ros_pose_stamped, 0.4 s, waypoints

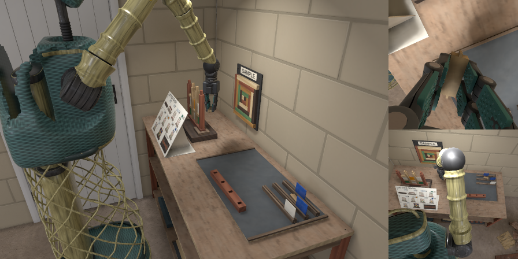R 701 -43 1105, 0 0 -100, 75 -66 0, 21. Base. Camera 125 -1334 1670, 31 84 -44, 94 -35 -2
pose: {position: {x: 0.7009, y: -0.0432, z: 1.1046}, orientation: {x: 0.911, y: 0.411, z: 0.000, w: 0.002}}
gripper: {position: 0.0211}
base: {forward: 0.0000, left: 0.0000, turn_left: 0.000}

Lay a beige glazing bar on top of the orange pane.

pose: {position: {x: 0.7165, y: 0.0978, z: 1.1547}, orientation: {x: 0.871, y: 0.491, z: 0.003, w: -0.002}}
gripper: {position: 0.0003}
